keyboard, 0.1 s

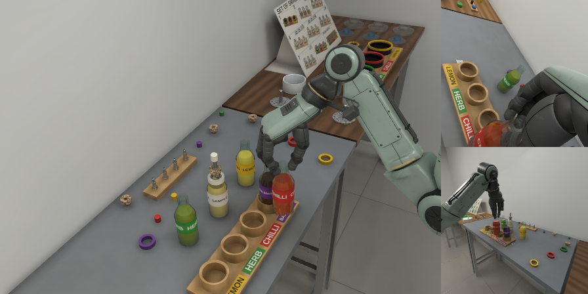R 103 605 745, 1 100 1, -100 1 -8, 16, tips 20 37 149, 30 73 150, 8 72 151, -14 52 68. Base. Camera 810, -4 59 81, 100 6 0

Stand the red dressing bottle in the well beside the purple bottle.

> a21 f2 s1 e2 x15
